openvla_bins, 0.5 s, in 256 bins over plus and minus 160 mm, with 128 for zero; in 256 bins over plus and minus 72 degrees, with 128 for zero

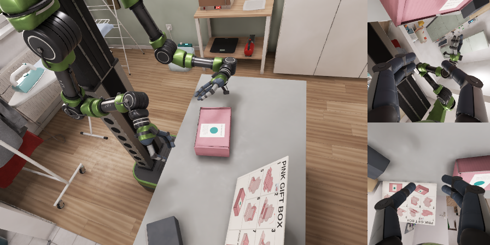R -68 117 850, 61 67 42, 32 -70 64, 52, tips 0 -35 146, 12 34 147, -12 34 147. L 82 -123 1010, -75 67 -2, 22 23 -95, 52, tips 0 35 145, 12 -34 146, -12 -34 146. Base. Camera 1769, -19 -60 -78

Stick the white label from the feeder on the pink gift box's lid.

128 128 128 128 128 128 106 128 128 128 128 128 128 128 128 128 133 73 118 126 129 130 121 128 131 128 128 125 128 128 125 128 128 128 128
